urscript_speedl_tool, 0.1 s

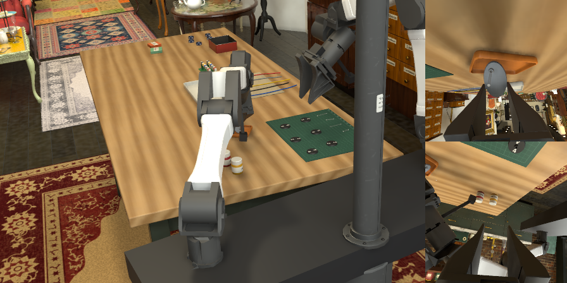R 200 561 1398, -71 63 -31, 47 11 -87, 36. L 13 677 1555, -9 64 76, -99 0 -12, 33. Camera 1526, -4 43 90, 100 9 0

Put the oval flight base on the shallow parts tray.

speedl(in_tool([0.000, 0.000, 0.000, 0.00, 0.00, 0.00]), a=5) # right
rq_move(134) # right
speedl(in_tool([-0.007, -0.003, 0.017, 0.00, -0.06, -0.01]), a=5) # left
rq_move(145) # left
